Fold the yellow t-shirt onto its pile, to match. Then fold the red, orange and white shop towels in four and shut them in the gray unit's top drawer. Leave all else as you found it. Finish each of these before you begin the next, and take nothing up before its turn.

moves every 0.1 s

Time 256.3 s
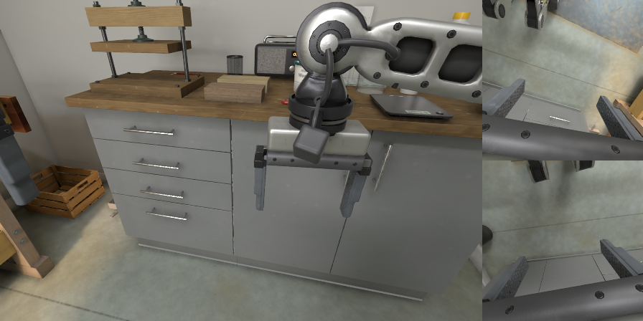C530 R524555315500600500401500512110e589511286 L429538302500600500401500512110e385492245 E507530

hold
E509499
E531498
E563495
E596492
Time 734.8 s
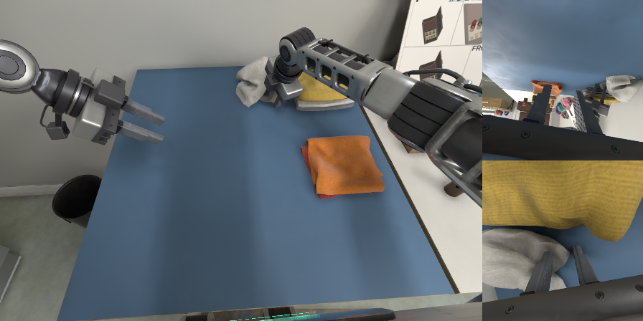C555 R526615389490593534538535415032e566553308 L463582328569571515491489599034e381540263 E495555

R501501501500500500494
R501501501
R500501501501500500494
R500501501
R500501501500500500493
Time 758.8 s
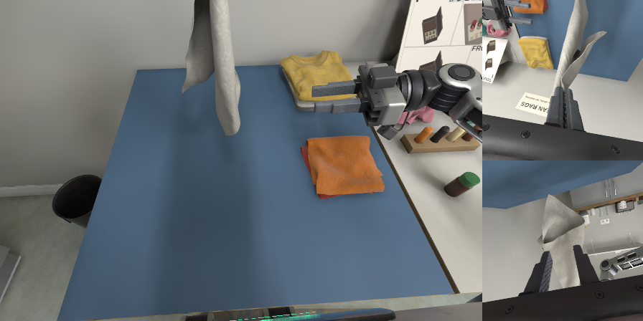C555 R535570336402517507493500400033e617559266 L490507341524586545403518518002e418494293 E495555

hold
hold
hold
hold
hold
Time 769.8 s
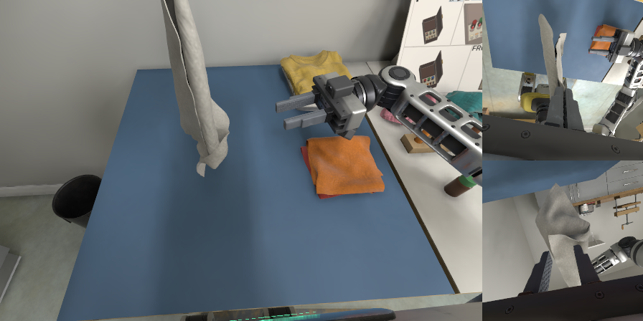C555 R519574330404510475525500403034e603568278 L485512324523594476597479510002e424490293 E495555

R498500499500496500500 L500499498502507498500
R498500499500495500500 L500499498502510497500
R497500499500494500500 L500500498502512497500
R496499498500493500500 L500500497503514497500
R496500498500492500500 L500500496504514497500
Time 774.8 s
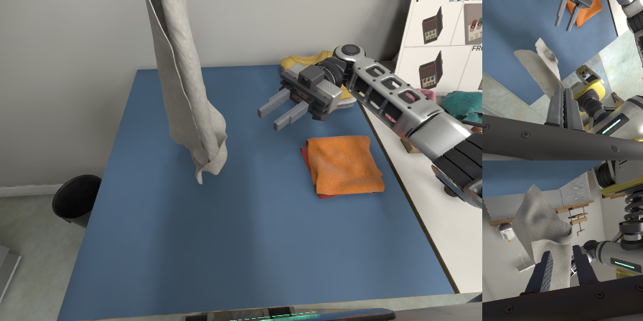C555 R513573327423510437563500423031e585566295 L486512319523595476568467434002e422495295 E495555

R500499501502499499500
R499498502502498498500
R499497504503497498500
R499495506505495498500
R499495506506494497500
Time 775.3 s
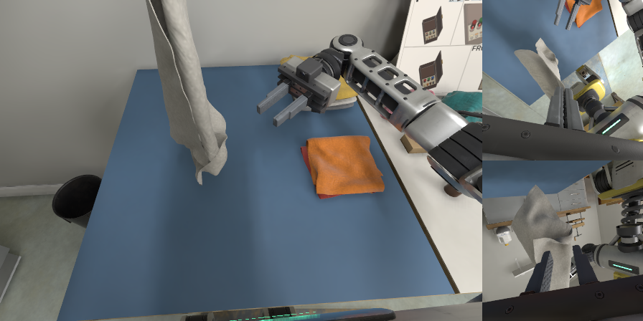C555 R513572329427516434567502426031e582563298 L486512319523595476568467434002e422495295 E495555

R498494507507492496500
R497494507508492495500
R495493507509491495500e484479517
R494494507509490494503e484474516
R493493507510490494500e482473517
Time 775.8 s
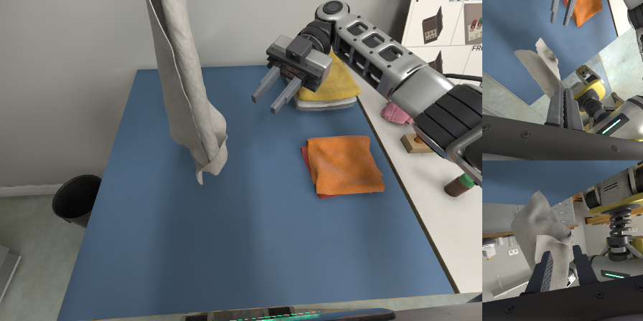C555 R511569332440532427578506438034e574553307 L486512319523595476568467434002e422495295 E495555

R492494506511489494500e481473514
R490495506511489494500e479471513
R489495505511489494500e479468512
R488495504511489494500e478471509
R487496503511489494500e477474506
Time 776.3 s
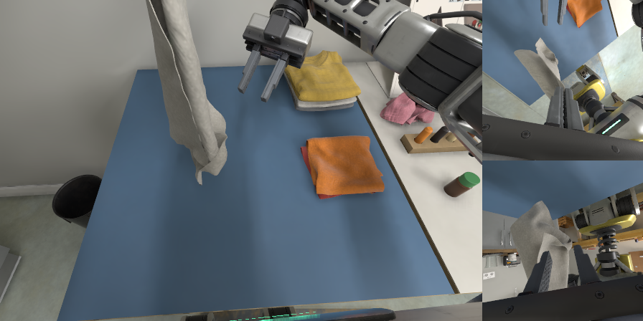C555 R506566335460552425590507457034e563537313 L486512319523595476568467434002e422495295 E495555

R486497501510489494500e476476504
R486497501510490495500e477480503
R486498500509491495500e478483501
R487499500508492495500e480485499
R488499499507493496500
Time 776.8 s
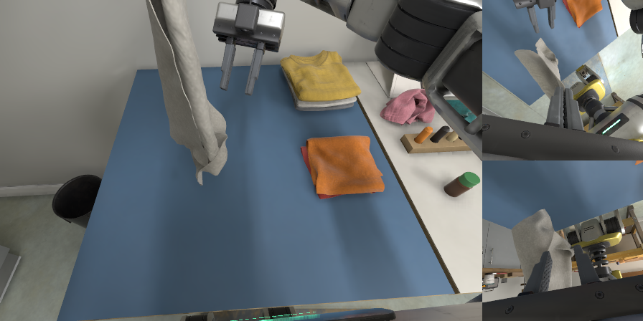C555 R499564335479568430597503475034e551527314 L486512319523595476568467434002e422495295 E495555

R489499499507493497500
R490499499506494497500
R492500499504496497500
R495500499503497498500
R497500499
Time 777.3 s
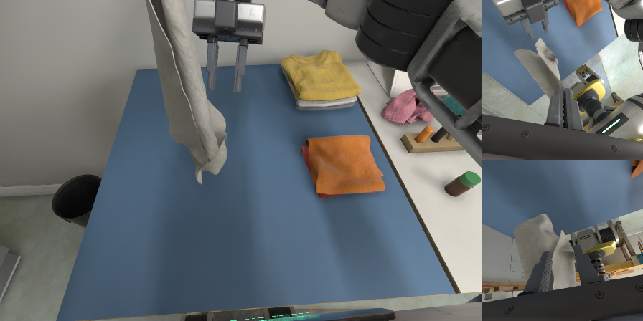C555 R494564335490575435599500484034e544523314 L486511319523595476568467434002e422495295 E495555

R498500500
hold
hold
hold
R500502498
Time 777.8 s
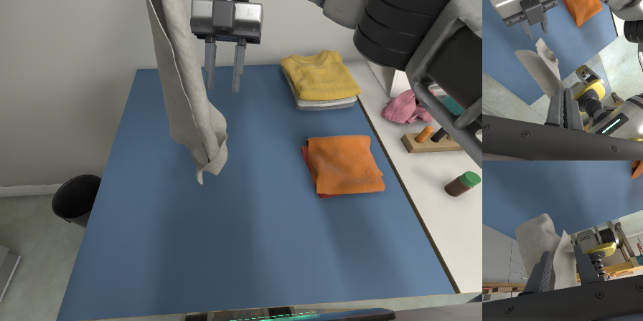C555 R493564335490576435599500485034e543523313 L486511319523595476568467434002e422495295 E495555

R500505497
R500508495
R500511493
R499514490
R499515489
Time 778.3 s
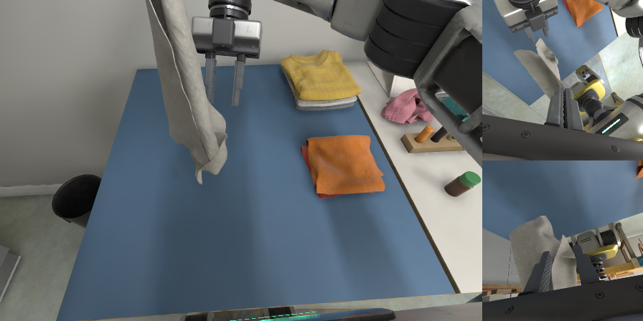C555 R493569331490576435599500485034e548526314 L486511319523595476568467434002e422495295 E495555

R499516489
R499516489
R499515489
R499513492
R499509494
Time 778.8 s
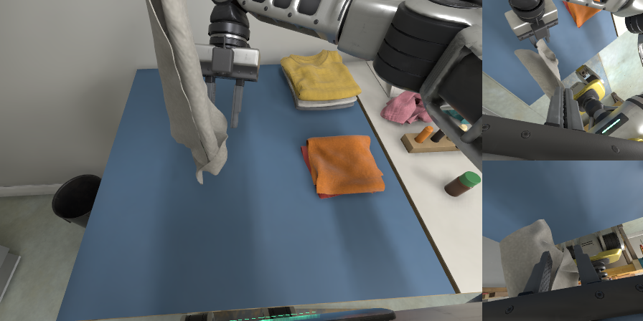C555 R493577326490575435599500485034e553531314 L486511319523595476568467434002e422495295 E495555

R500506496
hold
R500501500
hold
hold
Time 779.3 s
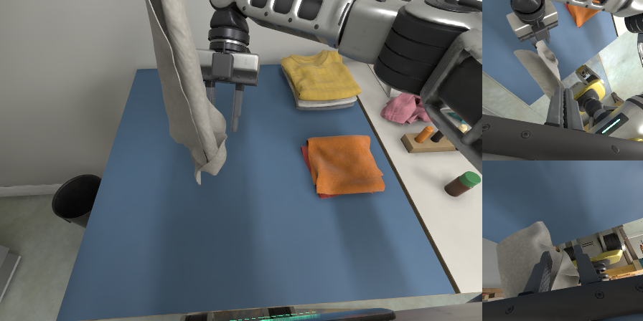C555 R493578325490575435599500484034e553532314 L486511319523595476568467434002e422495295 E495555

hold
hold
hold
hold
hold
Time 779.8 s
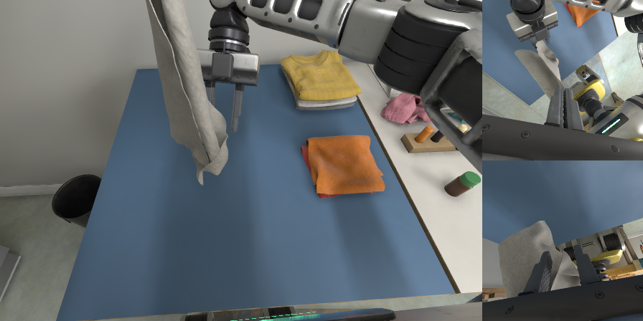C555 R493578325490575435599500484034e553532314 L486511319523595476568467434002e422495295 E495555

hold
hold
hold
hold
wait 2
R500500500500500500488
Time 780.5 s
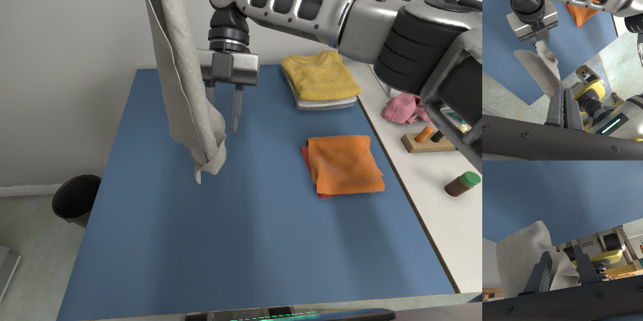C555 R493578325490575435599500485034e553532314 L486511319523595476568467434002e422495295 E495555

hold
hold
hold
R500500500500500500490
R500500500500500500490
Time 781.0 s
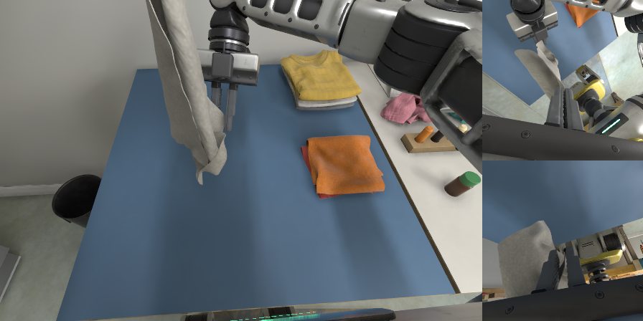C555 R493578325490575435599500485012e553532314 L486511319523595476568467434002e422495295 E495555

R500500500500500500497
hold
hold
hold
R500500500500500500495
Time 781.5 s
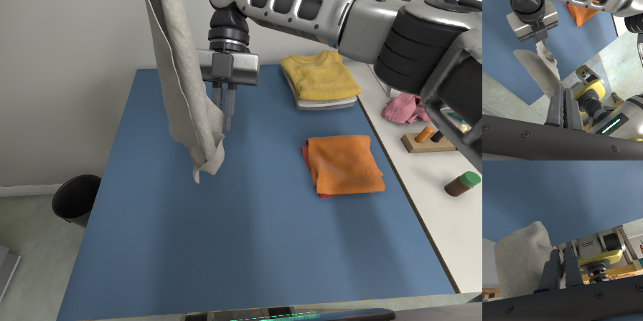C555 R493578325490575435599500485008e553532314 L486511319523595476568467434002e422495295 E495555

hold
hold
hold
hold
hold
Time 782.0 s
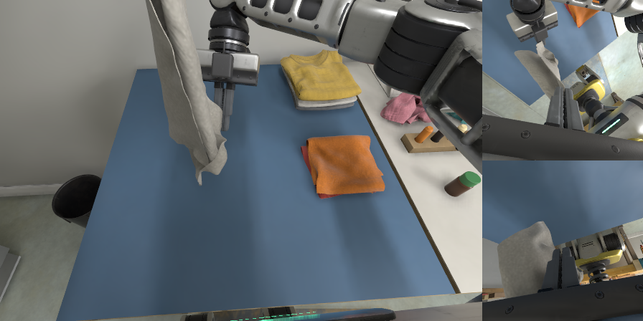C555 R493578325490575435599500485002e553532314 L486511319523595476568467434002e422495295 E495555

hold
hold
hold
hold
hold
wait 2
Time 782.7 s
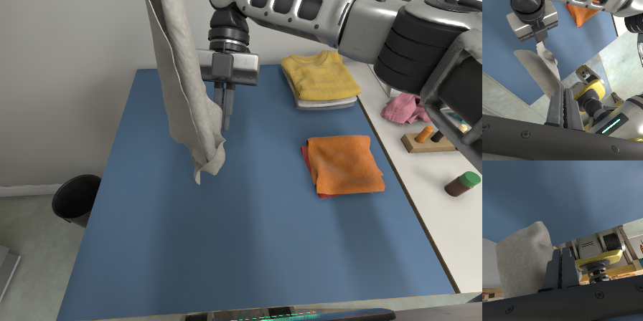C555 R493578325490575435599500485002e553532314 L486511319523595476568467434002e422495295 E495555

hold
hold
hold
hold
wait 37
R500499501
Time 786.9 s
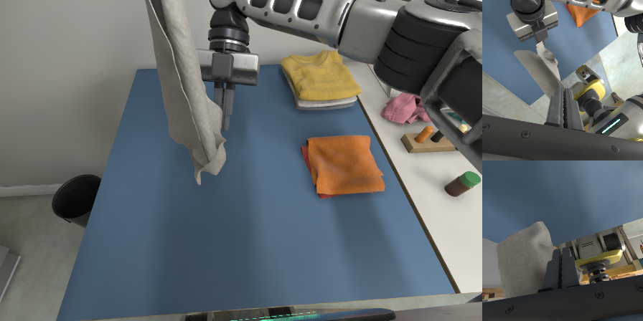C555 R493578325490575435599500485002e553532314 L486511319523595476568467434002e422495295 E495555

R501498503501500500500 L500500500500499500500
R501496506503499500500 L500500500500497501500
R502494510505499500500 L500500500500496501500
R502491513506499500500e498486501 L501500500500496502500
R503490516508499500500 L502500500500495502500
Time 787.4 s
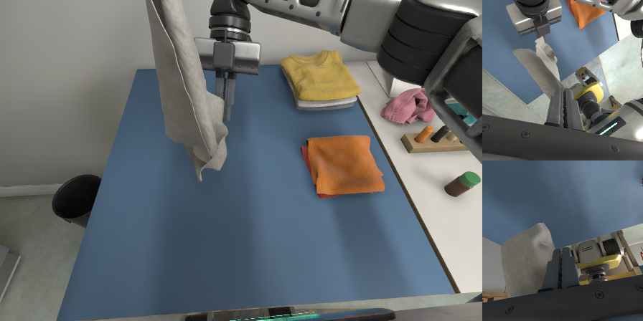C555 R494575330491580441599501486002e553529314 L486511319522595478572469439002e422494295 E495555

R504488519510499500500 L503500499499494502500
R505486521511499500500 L503500499499492503500
R504484522511499500500 L504500499500491503500
R504484522512498500500 L504500499500491503500
R504484522512498500500 L504500499499492503500
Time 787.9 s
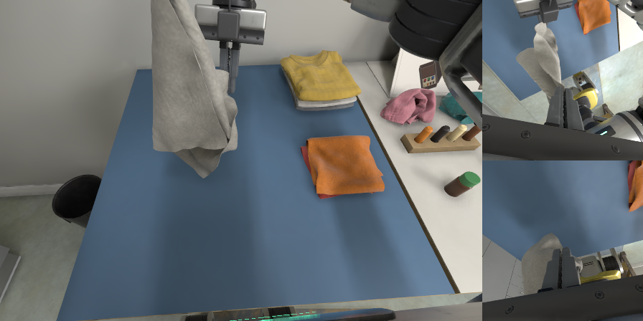C555 R496567341492591459599504489002e553521315 L488512318520596480582472450002e423493294 E495555

R504483522512499500500 L504500498499492503500e502493498
R504483521511498500500 L505500498500492503500
R504482521512498500500 L505500498502492503500
R503482522512498500500 L506502498502492503500
R503481523511497500500 L506503498502492503500
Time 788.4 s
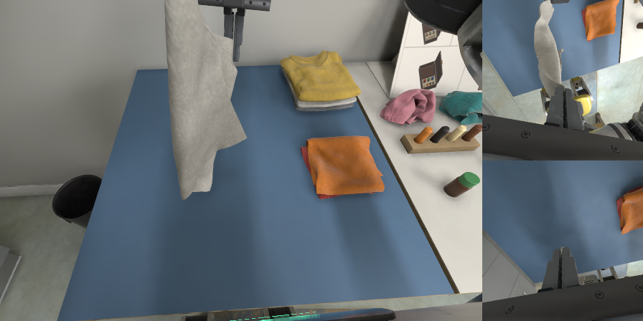C555 R498558353493597478600506493002e552514314 L490512317518597484590478463002e424490293 E495555

R503481523511497500500 L507505498502493503500
R503480522512497499500 L507506497502493503500
R503481520512497499500 L508507497502493503500
R504482517512497500500 L509507496502492502500
R505485512511498500500e511486497 L510508496503492502500
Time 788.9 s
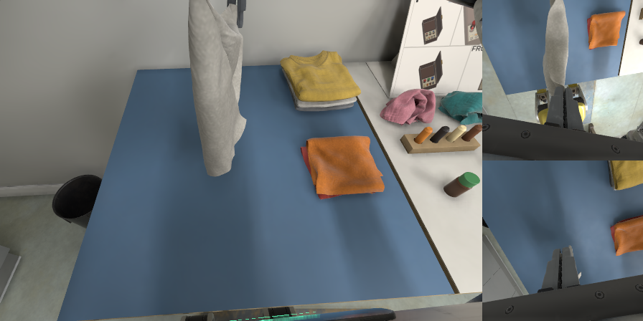C555 R500548363494600499600506501002e551507313 L495516316515598490595483475002e426489293 E495555

R506486508511498500500 L510509495503493503500
R507487503510498499500 L512512491504492504500e504493497
R508489500509498498500 L514515488506492504500
R509491498508498498500 L516519485507492504500
R510491497508498498500 L517522482507491503500
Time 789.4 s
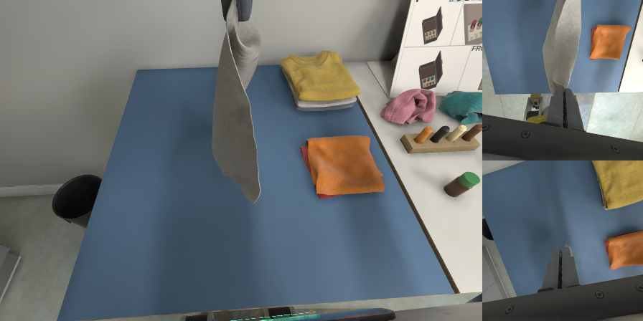C555 R504542364497599516600503505002e560501311 L502524310509600502599492488002e429486292 E495555

R511493496508498498500 L518522482506491503500
R511496495508498498500 L519521482506492503500
R512499494507499499500 L519520484507492503500e520490497
R513500493507499500500 L519519485507493503500e522489496
R512501493507500500500 L518515487506494502500e522492497
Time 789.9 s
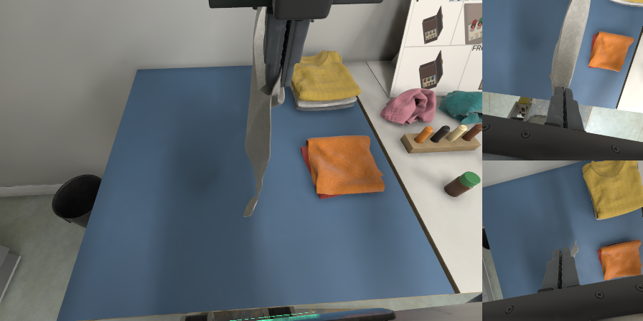C555 R510540361498595530600500507002e572499309 L512535301502599515600498501002e438482291 E495555

R510502494506500500500 L516513490505495502500e521494498
R507502495504500500500 L513510493503496501500e518495498
R506502495503500501500 L510507494502497501500e514496498
R504502496503500501500 L507505496502498501500
R503501498 L504503498
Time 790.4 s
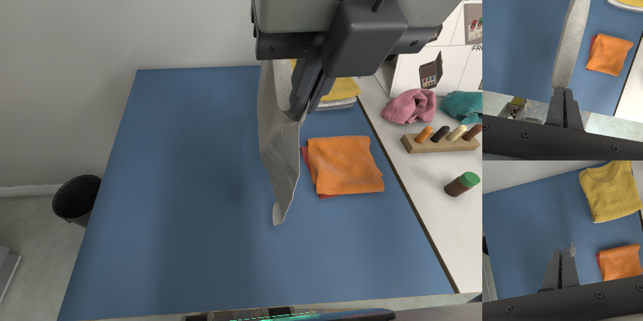C555 R513542359497593537600500507002e579499307 L518539298499598521600500507002e446479290 E495555

L502501499
hold
R500500500
hold
hold
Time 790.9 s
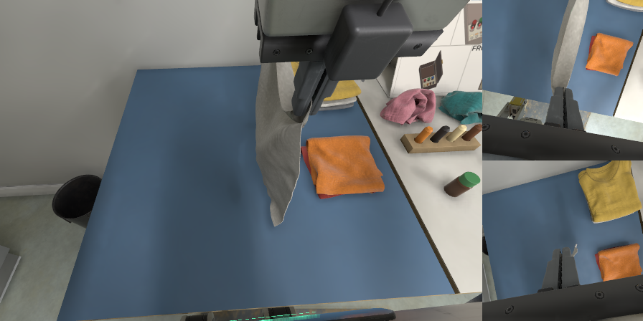C555 R514542359497593537600500507002e580499307 L518539297499598520600500507002e447479290 E495555

hold
hold
hold
hold
hold
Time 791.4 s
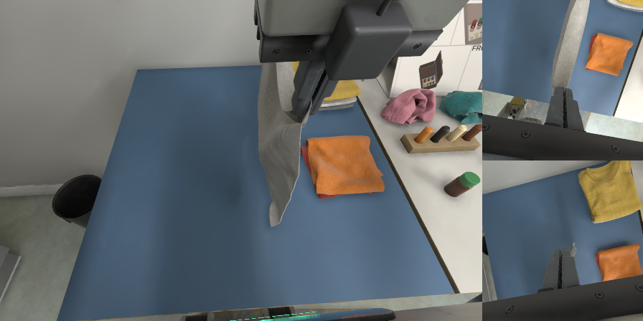C555 R514542359497593537600500507002e580499307 L518539297499598520600500507002e447479290 E495555

hold
hold
hold
hold
hold
